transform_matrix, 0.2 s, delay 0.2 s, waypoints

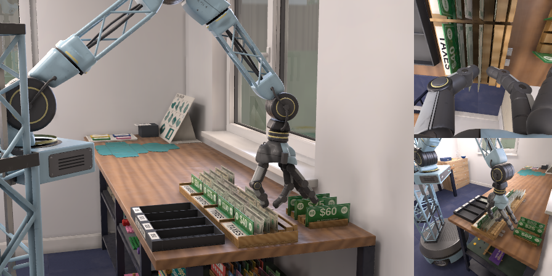R 575 -422 106, -8 6 -100, 80 -60 -10, 13, tips 0 -19 176, 30 125 157, 0 17 178, -30 125 157. Base. Camera -820 -1223 539, 79 59 -15, 60 -80 0
matrix: 0.598 0.798 -0.076 0.575 0.801 -0.595 0.061 -0.422 0.004 -0.098 -0.995 0.106; gripper: 0.013; thumb: 0.000 -0.019 0.176; index: 0.030 0.125 0.157; middle: 0.000 0.017 0.178; ring: -0.030 0.125 0.157
base: 0.000 0.000 0.000

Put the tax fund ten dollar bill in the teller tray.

matrix: 0.595 0.801 -0.072 0.580 0.804 -0.592 0.055 -0.425 0.002 -0.091 -0.996 0.089; gripper: 0.014; thumb: 0.000 -0.021 0.176; index: 0.030 0.124 0.158
base: 0.000 0.000 -0.001
